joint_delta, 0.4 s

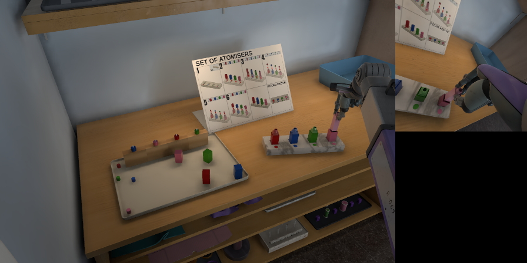R joints 55 101 125 1 -63 2, 477 -567 935, 5 2 -100, 55 -83 1, 9, tips 15 36 121, 24 62 123, 6 57 122, -8 29 64, -17 31 56. Torso joints 522. Base. Camera 170 331 1466, 63 -52 -57, -66 -75 -5

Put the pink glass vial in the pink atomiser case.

R498493501491498510491t504513495i497487496m500498499r499500499l500500501 B500500500
